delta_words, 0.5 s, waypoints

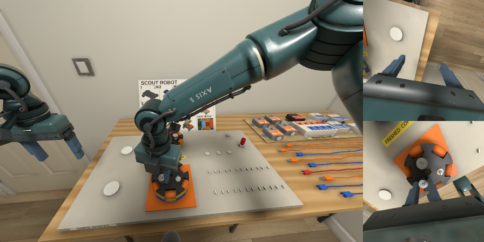R -59 336 219, 0 100 0, 96 0 -27, 23. L -347 268 243, 0 100 0, -100 0 -8, 90. Base. Head -4 32. Camera 426, 0 53 85, 100 0 0

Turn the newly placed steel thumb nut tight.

R right 0 cw 30 close 23 L right 0 B500500500 E501501
